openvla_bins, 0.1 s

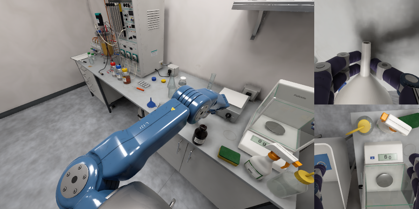R 570 99 338, 2 73 68, -73 -46 52, 126, tips 0 -75 146, 12 74 147, -12 74 147. L 240 78 801, -35 37 86, -12 89 -44, 11, tips 0 13 145, 12 -15 146, -12 -16 147. Camera 645, -1 -74 -67

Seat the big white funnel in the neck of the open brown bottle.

128 128 128 128 128 128 255 128 128 128 128 128 128 128 128 128 128 130 131 130 127 129 0 128 128 128 128 128 128 128 128 128
